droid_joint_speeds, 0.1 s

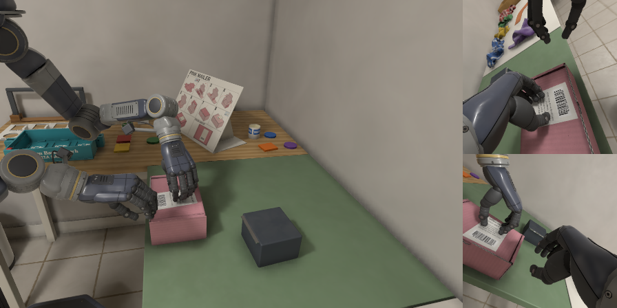R joints -46 -30 11 128 -39 -50 53, 386 -128 138, 44 3 -90, 90 -2 44, 24, tips 16 27 124, 21 66 125, 4 66 125, -12 67 121, -27 68 109. L joints 20 34 -52 84 52 -77 -41, 468 -7 95, 0 -1 -100, -24 97 -1, 30, tips 15 -24 124, 22 -69 125, 4 -69 125, -13 -70 122, -27 -72 109. Torso joints 620. Base. Camera 428 -674 554, 25 85 -45, 96 -26 4

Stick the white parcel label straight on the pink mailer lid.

[0.00, 0.02, 0.02, -0.01, 0.03, 0.00, -0.02, 0.74, 0.000, 0.000, 0.000, 0.000, 0.000, 0.000, 0.000, 0.000, 0.000, 0.000, 0.000, 0.000, 0.000, 0.000, 0.000, -0.01, -0.02, 0.00, -0.07, -0.01, 0.06, -0.05, 0.68, 0.000, 0.000, 0.000, 0.000, 0.000, 0.000, 0.000, 0.000, 0.000, 0.000, 0.000, 0.000, 0.000, 0.000, 0.000, -0.001, 0.000, 0.000, 0.00]
